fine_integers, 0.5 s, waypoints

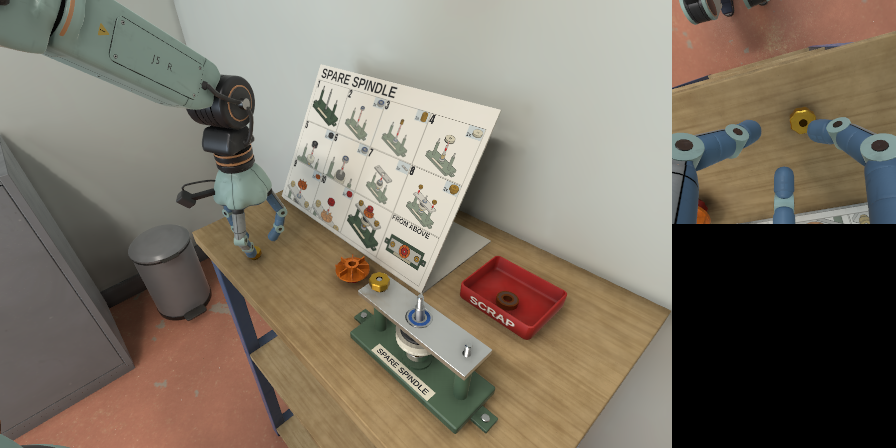R 393 140 55, -1 -1 -100, 71 71 -2, 44, tips 0 -30 147, 26 15 147, -26 15 146. Base. Camera 183 -404 486, 47 65 -59, 77 -63 -9
39350,14005,5454,-12009,-28944,219,4443,0,-2986,14663,2634,1529,14675,-2620,1528,14646,0,0,0

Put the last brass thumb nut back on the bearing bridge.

39017,16102,4726,-8285,-30157,49,4427,0,-2983,14668,2620,1529,14680,-2605,1525,14649,1,-13,-1
